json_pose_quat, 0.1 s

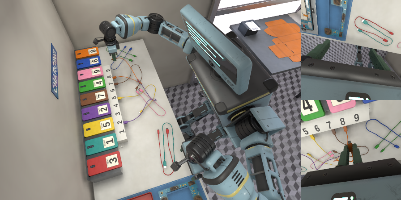R 549 -443 1040, 1 1 -100, -1 -100 -1, 11. L 367 299 1093, 1 1 -100, -2 -100 -1, 110. Base. Camera 566 411 1857, -15 -51 -85, -96 29 0
{"right": {"position": [0.549, -0.443, 1.040], "rotation": [0.006, -1.000, 0.004, -0.005], "gripper": 0.011}, "left": {"position": [0.367, 0.299, 1.093], "rotation": [0.006, -1.000, 0.008, -0.004], "gripper": 0.110}, "base": [0.000, 0.000, 0.000]}

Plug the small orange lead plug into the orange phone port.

{"right": {"position": [0.549, -0.444, 1.039], "gripper": 0.000}, "left": {"position": [0.368, 0.298, 1.092]}, "base": [0.000, -0.033, 0.000]}
